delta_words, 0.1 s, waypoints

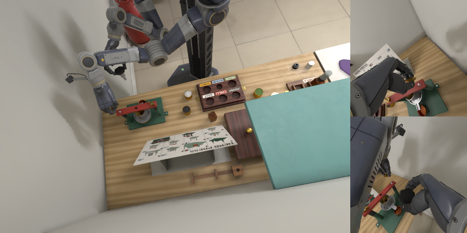R -392 730 496, 31 71 -63, -90 1 -44, 42, tips 15 18 125, 24 74 125, 6 75 126, -10 43 56, -22 42 51. L -415 751 308, 0 100 0, -22 0 97, 9, tips 16 -33 125, 24 -56 125, 6 -56 125, -10 -43 56, -22 -42 51. Base. Camera 999, -15 94 31, 99 16 0

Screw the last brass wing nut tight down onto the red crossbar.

R up 2 away 4 cw 1 close 14t502522495i499489498m500490498r500500500l500500500 L up 2 away 4 tipaway 0 close 9t501481493i498510496m499509495r500500500l501501501 B499498502
